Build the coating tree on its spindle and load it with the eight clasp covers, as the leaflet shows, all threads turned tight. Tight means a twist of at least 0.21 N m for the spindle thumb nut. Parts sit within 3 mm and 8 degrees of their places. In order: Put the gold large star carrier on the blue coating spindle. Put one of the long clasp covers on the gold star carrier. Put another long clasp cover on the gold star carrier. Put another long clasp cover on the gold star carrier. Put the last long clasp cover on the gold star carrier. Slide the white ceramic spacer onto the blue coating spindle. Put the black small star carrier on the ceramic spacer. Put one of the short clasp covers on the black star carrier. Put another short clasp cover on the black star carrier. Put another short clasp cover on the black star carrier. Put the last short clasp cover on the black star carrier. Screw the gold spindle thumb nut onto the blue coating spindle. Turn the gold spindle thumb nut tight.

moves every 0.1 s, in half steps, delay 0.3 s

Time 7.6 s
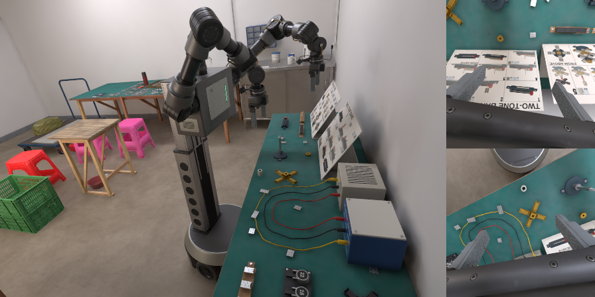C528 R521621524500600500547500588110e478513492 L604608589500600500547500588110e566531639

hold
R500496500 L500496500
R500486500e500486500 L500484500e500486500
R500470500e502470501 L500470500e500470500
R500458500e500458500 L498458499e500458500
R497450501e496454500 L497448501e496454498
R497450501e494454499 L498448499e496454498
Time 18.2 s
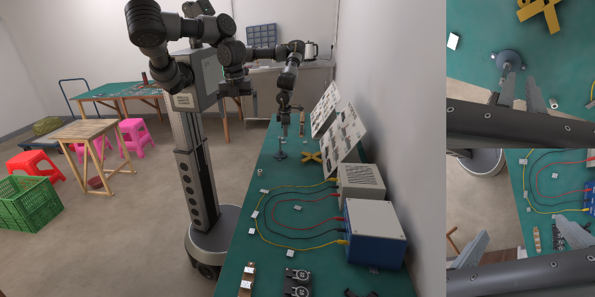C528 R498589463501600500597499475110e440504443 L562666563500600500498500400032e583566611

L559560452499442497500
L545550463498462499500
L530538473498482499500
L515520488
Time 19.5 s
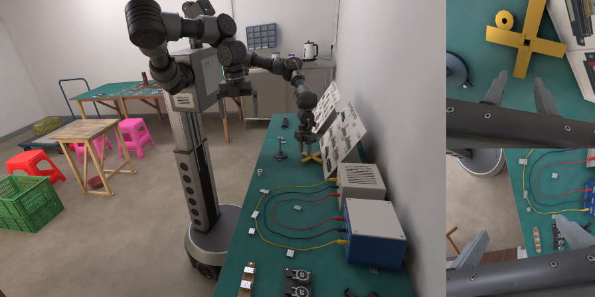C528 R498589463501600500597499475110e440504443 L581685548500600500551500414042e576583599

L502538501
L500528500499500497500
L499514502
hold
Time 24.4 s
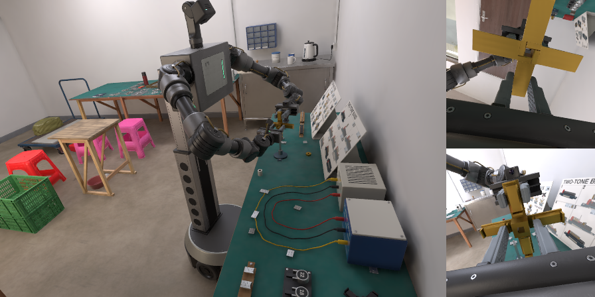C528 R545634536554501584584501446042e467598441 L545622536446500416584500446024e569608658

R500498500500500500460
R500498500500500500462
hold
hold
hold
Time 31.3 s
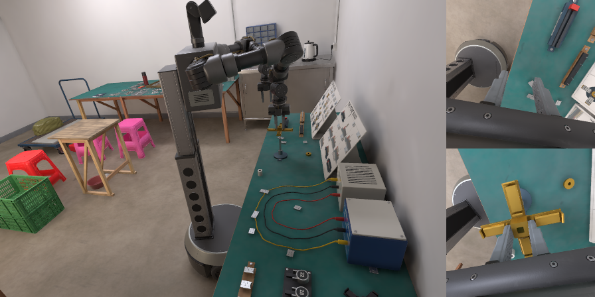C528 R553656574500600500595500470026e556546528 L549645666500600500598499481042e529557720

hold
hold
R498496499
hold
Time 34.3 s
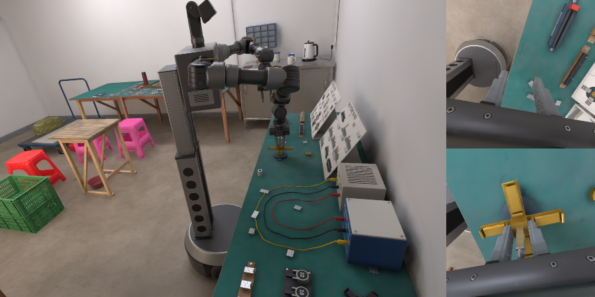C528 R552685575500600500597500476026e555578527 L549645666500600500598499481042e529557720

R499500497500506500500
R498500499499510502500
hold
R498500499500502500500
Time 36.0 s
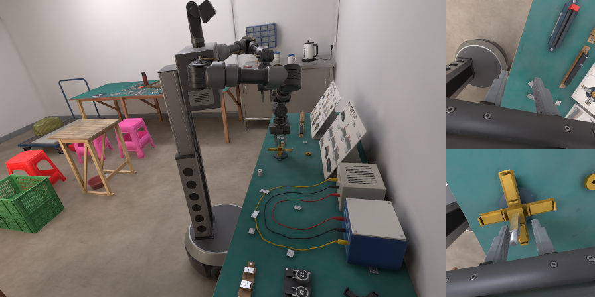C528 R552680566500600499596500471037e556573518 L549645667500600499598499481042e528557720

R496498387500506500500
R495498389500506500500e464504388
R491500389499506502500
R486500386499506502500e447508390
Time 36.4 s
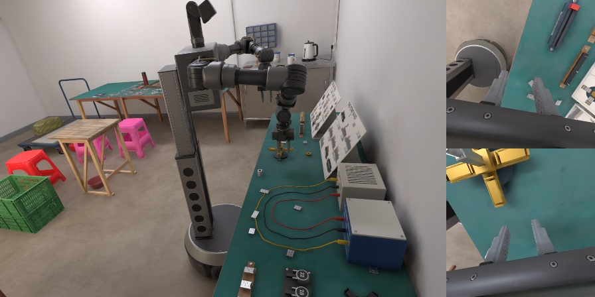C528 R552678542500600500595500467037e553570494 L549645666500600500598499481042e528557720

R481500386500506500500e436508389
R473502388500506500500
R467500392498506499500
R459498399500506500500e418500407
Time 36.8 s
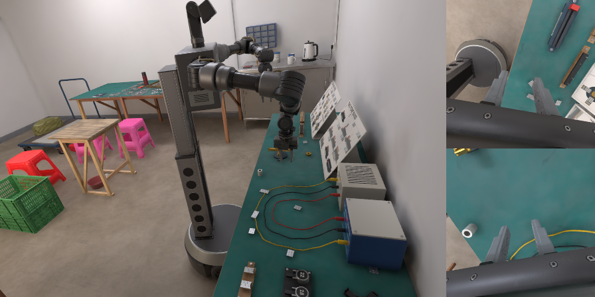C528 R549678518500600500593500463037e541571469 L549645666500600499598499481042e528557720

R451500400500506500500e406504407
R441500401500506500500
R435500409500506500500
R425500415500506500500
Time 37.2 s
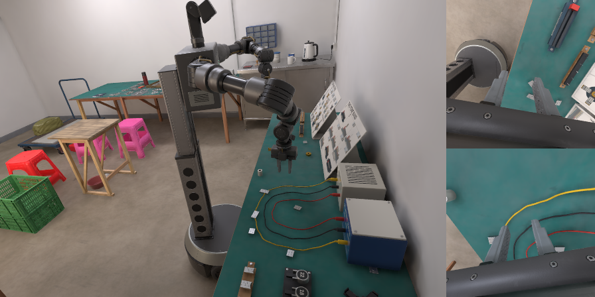C528 R541678495500600500591500459037e524571449 L549645666500600499598500481042e528558720

R421500422500506500500e385500439
R413502425500506500500
R413506425498506499500
R419514430
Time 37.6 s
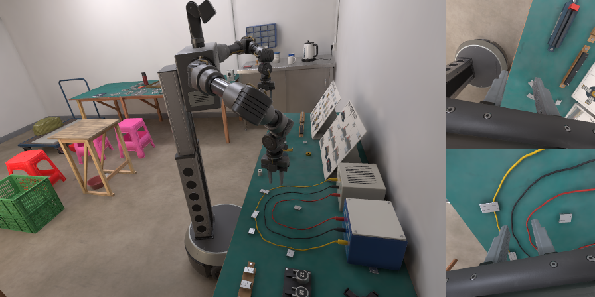C528 R526678477500600500589500455037e501570434 L549645666500600500598499481042e528558720

R427524437500502500500
R443530449
R464534470
R483528484
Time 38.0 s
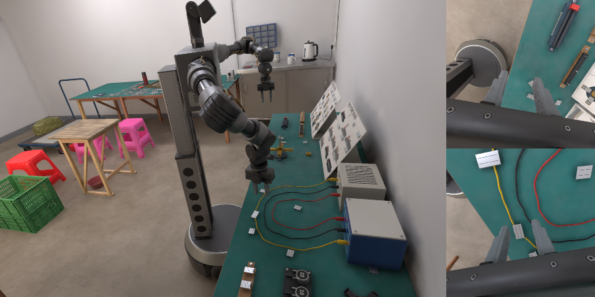C528 R508681461500600500588500453037e479568427 L549645666501600500598499481042e528558720

R494514494
hold
hold
hold
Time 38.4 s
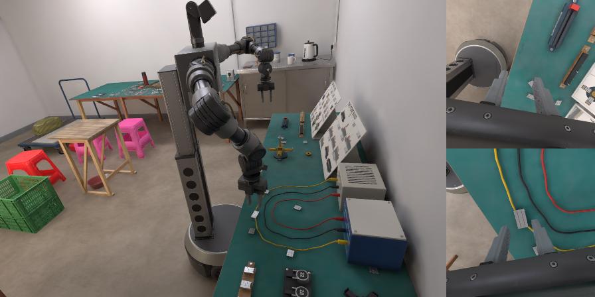C528 R503687457500600500588500453037e476569427 L549645666500600500598499481042e528558720

hold
R502502501
hold
R501502503
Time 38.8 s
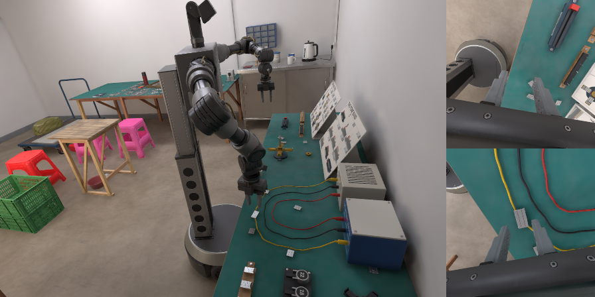C528 R503687457500600500588500453037e476569427 L549645666501600500598499481042e529558720

hold
hold
hold
R500518500
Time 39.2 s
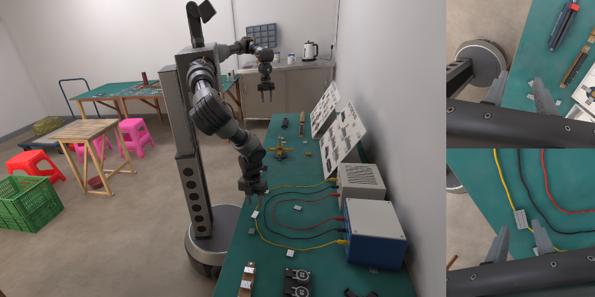C528 R503687457500600500588500453037e476569427 L549645666500600500598499481042e529558720

R500538500499500502500
R500546500
R502542501
R502534501
R500524500
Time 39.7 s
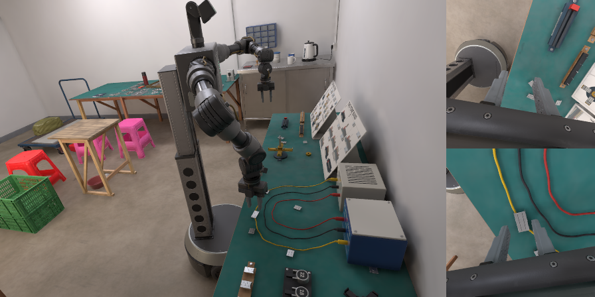C528 R503692457499600500588500453037e481573428 L549645666501600500598499481042e528557720

R497514501
hold
R500500500
hold
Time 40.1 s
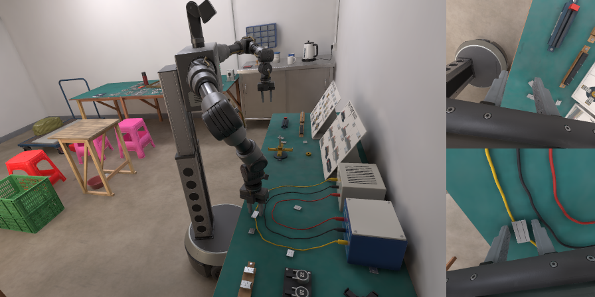C528 R503699457499600500588500453037e485576429 L549645666500600500598499481042e528557720

R500500500500500500463
hold
hold
hold
R500496500
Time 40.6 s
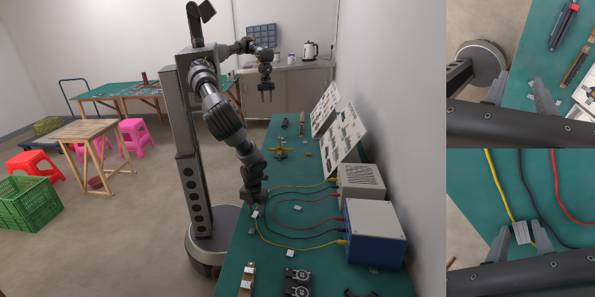C528 R503700457499600499588500453022e485576429 L549645666500600500598499481042e528558720

R500478500501500498500
R502454501
R500426500
R498404499
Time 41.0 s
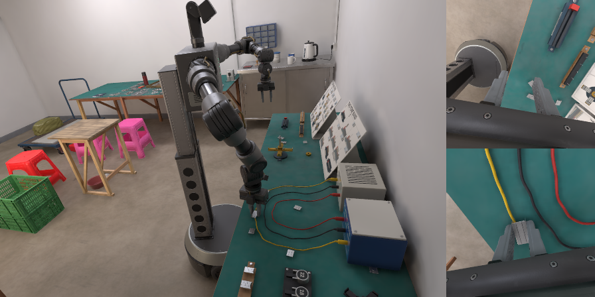C528 R503698458500600500588500453021e483575429 L549645666500600500598499481042e528558720

R497392501
R501392503
R509394509
R522404518
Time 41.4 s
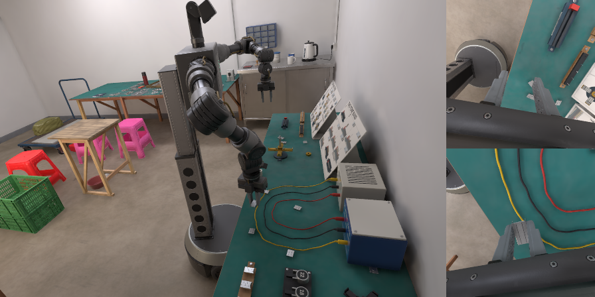C528 R503679458501600500588499453021e471566426 L549645666500600500598499481042e529558720

R545438540499498502500
R569472562499496502500
R585494574499496502500
R589500576502496501500
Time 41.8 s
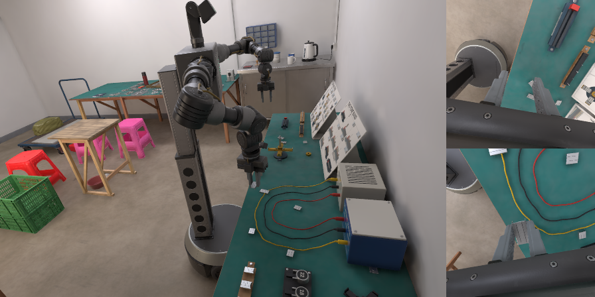C528 R508659462501600500588499453021e468562425 L549645666501600500598499481042e529558720

R584500576502494501500e628508541
R581498574500494500500
R581498574499496497500
R580498576501496498500
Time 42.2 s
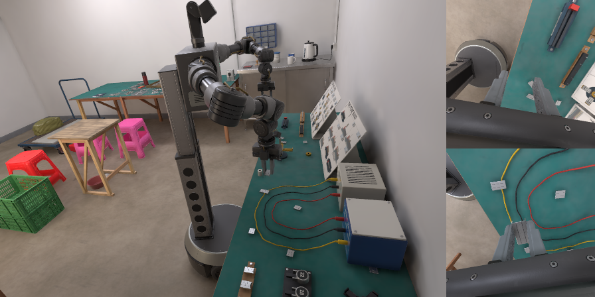C528 R526659478500600500590500456021e495566431 L549645666500600500598500481042e529558720

R578500580500494500500e604496569
R573500584500494500500e602484577
R560498591e591492580
R545498599501496498500e580500581
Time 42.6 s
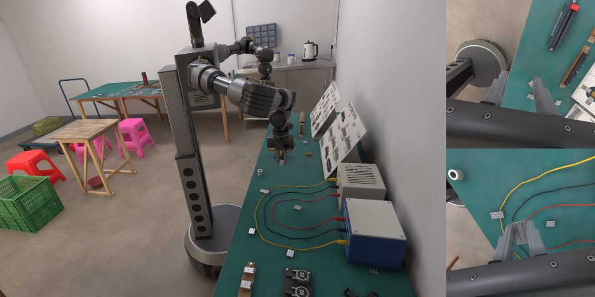C528 R543659494500600500591500459021e519566444 L549645666501600500598499481042e529558720

R526498604500494500500e578494591
R515498608500494500500e572488595
R508500608500496500500e564492597
R504500613501496498500
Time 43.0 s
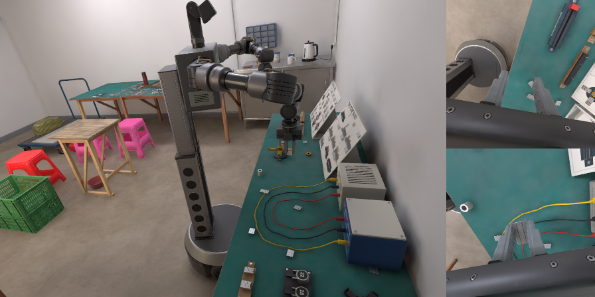C528 R553659515500600500593500463021e538564463 L549645666500600500598499481042e529558720

R502500612500494500500
R503498610502494501500
R502500612502496501500e537488614
R501500609501496498500e530480618
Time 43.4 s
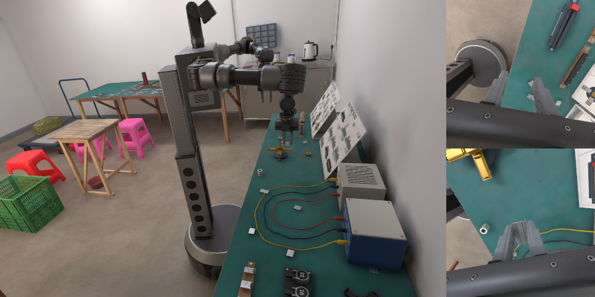C528 R555659539500600500594499466021e550564484 L549645666500600500598499481042e528558720

R503498610501496498500
R503500610500496500500
R504500608500496500500
R502508603501496498500
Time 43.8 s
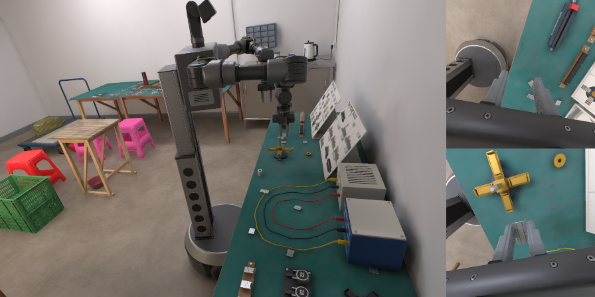C528 R555659563500600500595500469021e556563508 L549645666500600500598499481042e529558720

R501540580
R501574553
R501588523
R502584505
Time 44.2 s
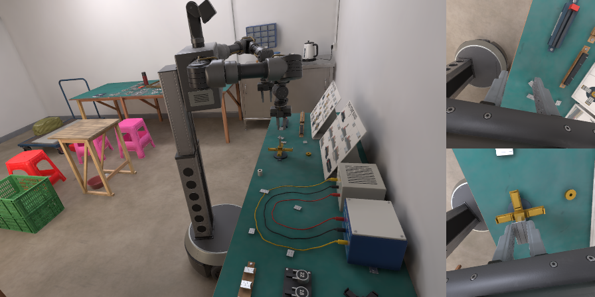C528 R556662584500600500596500472021e556567530 L549645667501600500598499481042e529557720

R502568496
R499546497
R498524499
hold
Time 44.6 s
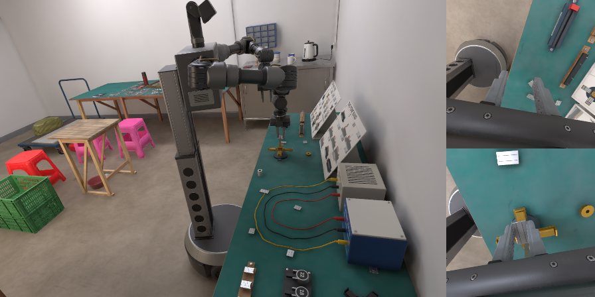C528 R556679587500600500596500472021e554579535 L549645666500600500598499481042e529557720

hold
hold
hold
hold
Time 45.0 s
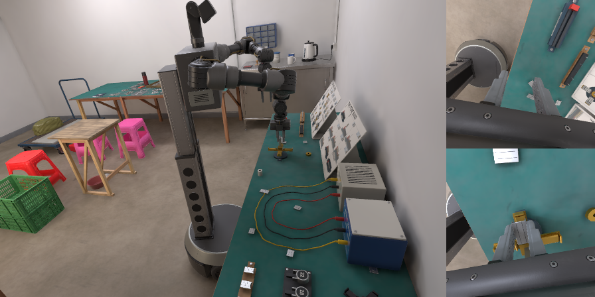C528 R556682587501600500596499472021e553581535 L549645666500600500598499481042e529557720

R499500497
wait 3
R500510500499500502500
R500520500
R500522500499500502500
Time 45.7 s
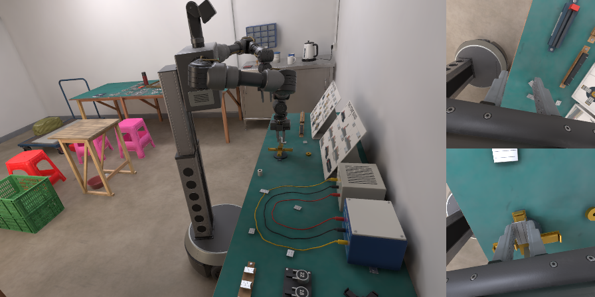C528 R556683587501600500596499472021e553581535 L549645666500600500598499481042e528558720

R500520500
R501518498
R499514497
R498508499
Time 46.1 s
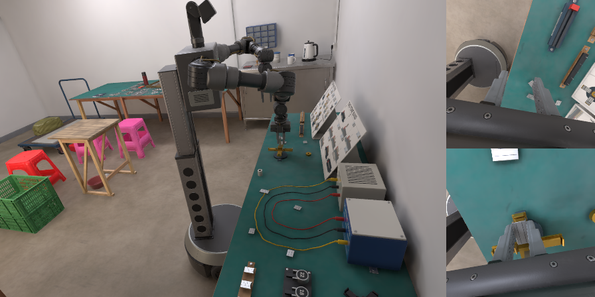C528 R556686587499600500596500472021e552584536 L549645666500600500598499481042e528557720

hold
hold
hold
R501502498500500500512 L500500500500500500495
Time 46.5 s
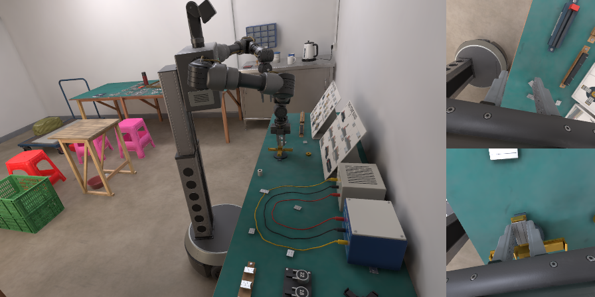C528 R556689587500600499596500472021e552586537 L549645666501600500598499481042e528557720

hold
hold
hold
hold
hold
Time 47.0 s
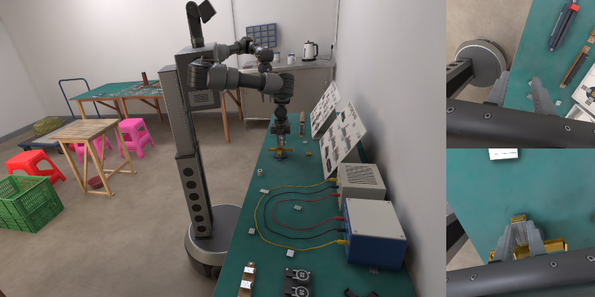C528 R556689587500600499596500472021e552586537 L549645667501600499598499481037e528558720

R499486502 L503508490500498500500e510496490
R497464501 L507524474502492501500e531496471
R498440495503502499500 L515542458502478501500e547510455
R500420487503506499500 L523560440500462500500e552536440
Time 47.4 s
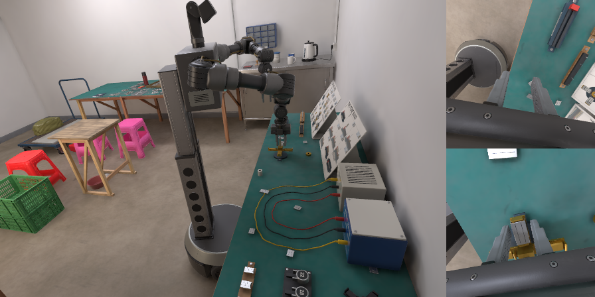C528 R556688587500600499596500472033e552585536 L549646666500600499598499482037e529557719

R497412471500512500500 L527574428500450500500e554550431
R496412452499518502500 L529578425500446500500
R494422434499522502500 L528578426500444500500
R493436419499524502500e507442422 L526578425499444497500
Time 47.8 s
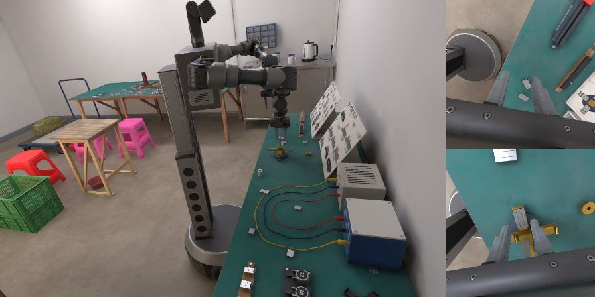C528 R555672584501600500594500467033e555574530 L554658654500600500600500507037e540563707

R491454407499524502500e500448410 L523578431499448497500
R488468399499524502500e494466404 L521576439499454497500
R489478397499524502500e487480400 L518568453500468500500
R489484397499524502500e479484398 L511554470500484500500e498548465
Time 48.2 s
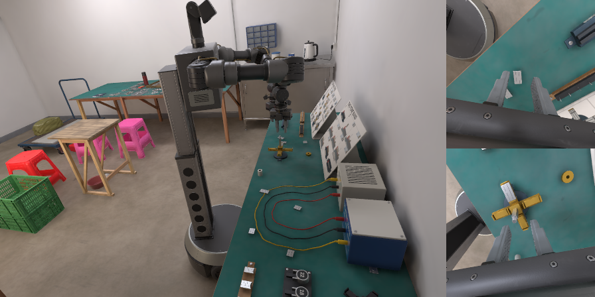C528 R554658568500600500588500452033e557563513 L559675639500600500589500546037e548577691

R490486395500524500500e472484395 L506534485
R488490394500524500500 L500516496
R490488395499524502500
R489488397499524502500
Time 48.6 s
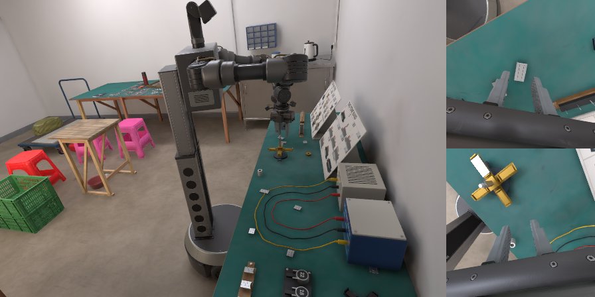C528 R552654546500600500578500437033e553559491 L562687632499600500581500559037e549587682

R490488395500524500500
R491488398500522500500
R491488402499520502500e438486417
R491490414499516502500e442486431
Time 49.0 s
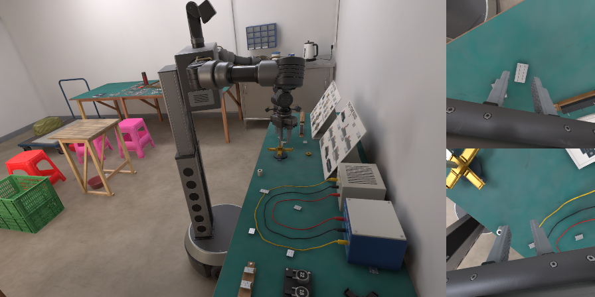C528 R550652523500600501565500424033e542557469 L562688631500600500581500559037e549588682

R494490431498510499500e451490447
R497494451e466494466
R498498470500502500500
R499498488
